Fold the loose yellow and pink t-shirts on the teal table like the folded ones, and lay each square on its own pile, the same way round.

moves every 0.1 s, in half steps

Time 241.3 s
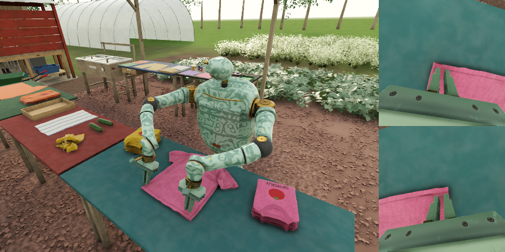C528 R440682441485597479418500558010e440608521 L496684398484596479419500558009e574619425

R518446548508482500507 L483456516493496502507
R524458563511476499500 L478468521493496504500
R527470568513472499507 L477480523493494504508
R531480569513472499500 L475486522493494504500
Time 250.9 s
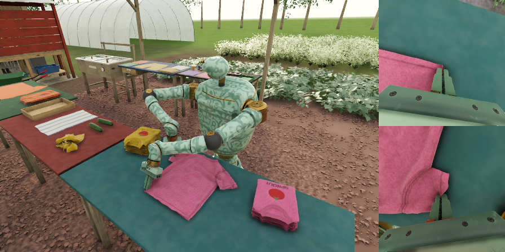C528 R470693510499600500400499498003e431609563 L441694438473589463419500558003e525626448

hold
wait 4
R504494499502504499500 L503500497502500501500
R507484498505508497500 L503496497
R508476494507512498500 L505490495503500503500
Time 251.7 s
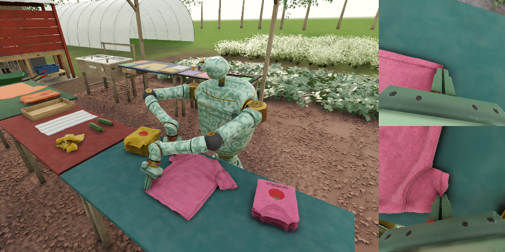C528 R470692510500600502400500501003e431608562 L441694437473589463419499558003e526626447

R510472494507514498500 L505486497
R512468493509514498500 L507484496503500505500
R515466492509514496500 L507484498503500505500
R518464488509516496500 L508484494503500505500
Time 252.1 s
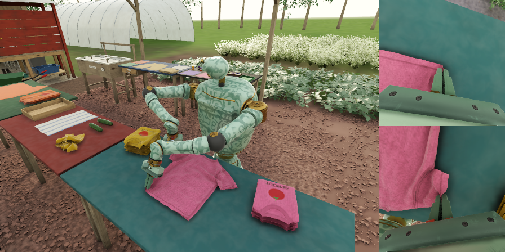C528 R473685508503600508401502512003e433602558 L442691437470589465419495559003e528624443

R518464488511518499500 L508482494503500503500
R520464487511518499500 L510482494505500505500
R525464484511520499500 L512482493505500505500
R528466481510520501500 L513482491505500505500
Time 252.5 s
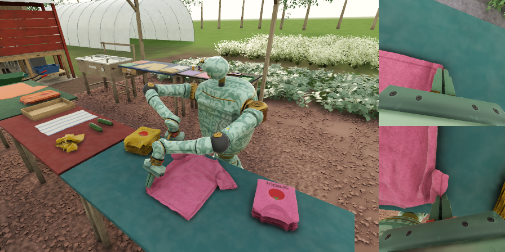C528 R477677505506599515403502526003e436596552 L444687435467589468419491558003e532622439

R531466479510520501500 L513484491505500505500
R533468478510522501500 L515486492504500507500
R535472476510522503500 L517486490504500507500
R538476475510522503500 L518486488505500505500
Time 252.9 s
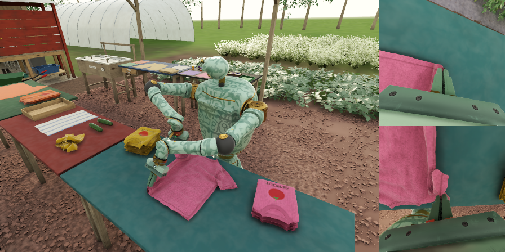C528 R484670500507597522409498541003e442589543 L447684433462588471420485558003e538621433

R538480473509524505500 L518488488505500505500
R538486473507524506500 L518492488504498507500
R541490472507522506500 L518494486506498508500
R543494472507522506500 L518496486506500508500
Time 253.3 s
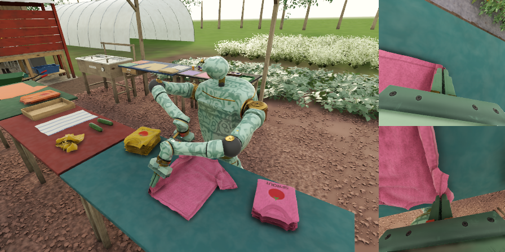C528 R493667494508596527417491556003e450585533 L451682430458587474420479557003e544621429

R543500472504524507500 L520498489505502505500
R541506472502524509500 L520502489505500505500
R538510473501522511500 L518504488504500507500
R538514475499520510500 L516506488504500507500e526502486
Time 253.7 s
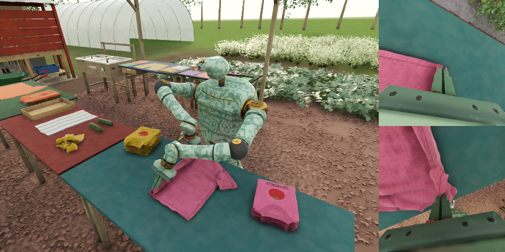C528 R502668488506596528429484569003e460584525 L455682427454586477422473556003e550622425

R537520477499520512500e533514470 L516506488504500507500
R533524478497522512500e527528470 L515508490504500507500
R531526479497520512500e521528477 L515512492505500505500
R528526481497520512500e521532477 L512510493505500505500
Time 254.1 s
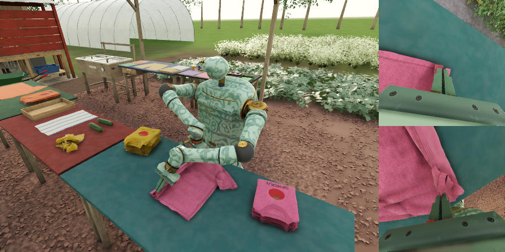C528 R509673483502596527442479579003e467588518 L458684425450584480423467555003e556623422

R527530485495518511500e518536478 L512512493505500505500
R523530485495518509500e515532483 L510512492505500505500
R520528487495518509500e514532485 L508510494503500505500
R517528490495516509500e514534485 L507512496503500505500
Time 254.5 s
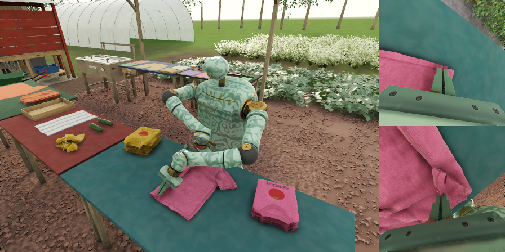C528 R514680479498597524455478587003e470596514 L461687423447583482425463554003e560626421

R515528492495514509500e516524488 L507512498503500505500
R512526493494514509500e515518490 L505510497503500505500
R512524495494512509500e513518491 L505510497503500505500
R509522496496510507500e510520492 L505508497
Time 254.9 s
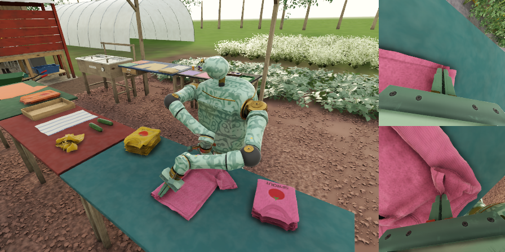C528 R517686477494598521466478591003e474601512 L462690423444581484426459553003e562628421

R507520496496510505500e508518494 L502508499501500502500
Re505508497
R502502501 L502500501
hold
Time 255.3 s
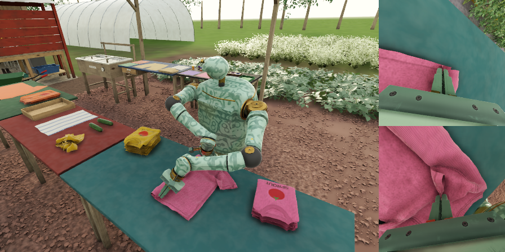C528 R518689477492598520470479593003e475603511 L462691422443581485426458553003e563629421

hold
R503498497
R506498491 L502496499
R509498488499502502500
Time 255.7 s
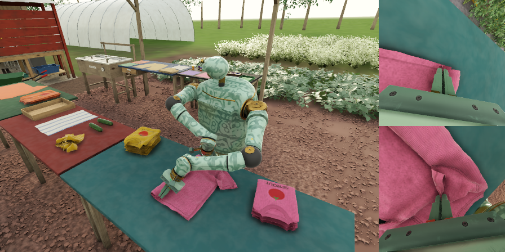C528 R518688476492598520470479593003e476603510 L462691422443581485426458553003e563628420

R509498490499502502510 L505496497502500501510
R506498493500500500507 L505496497500500500506
R504498495500500500507 L505494497500500500503
R503498497500500500500 L504496499
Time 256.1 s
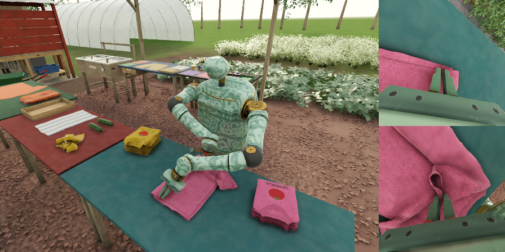C528 R519688474492598520471479593014e478604509 L463690421443581485426458553012e564628420

R503498497500500500512 L505496497499500502512
R503498497 L505494497
R503498497 L507494498
R504498493499500498500 L507496498
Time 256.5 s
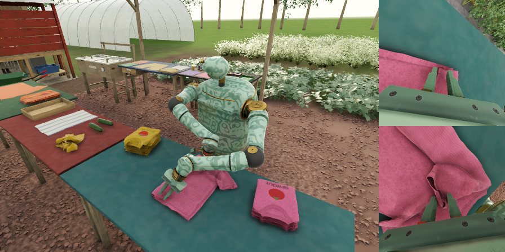C528 R520688473492598520471479593026e479604509 L464689421443581485427458553024e566628419

R505498489495500495500 L508496494500500500503
R507500481494500492500 L510496492
R511500476492500490500 L515494492
R514498471489502487500 L520492487
